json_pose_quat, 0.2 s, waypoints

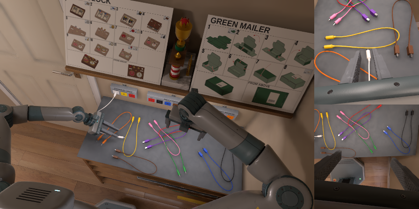R 490 -312 450, 13 -2 -99, -19 -98 0, 128. L 573 56 64, 7 -70 -71, -99 -10 0, 30. Base. Camera 81 -250 1285, 52 8 -85, 21 -98 4
{"right": {"position": [0.490, -0.312, 0.450], "rotation": [0.006, 0.993, -0.095, 0.065], "gripper": 0.128}, "left": {"position": [0.573, 0.056, 0.064], "rotation": [0.257, 0.686, -0.619, 0.284], "gripper": 0.030}, "base": [0.000, 0.000, 0.000]}

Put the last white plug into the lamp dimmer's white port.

{"right": {"position": [0.490, -0.312, 0.449]}, "left": {"position": [0.572, 0.049, 0.053], "rotation": [0.256, 0.687, -0.618, 0.284]}}
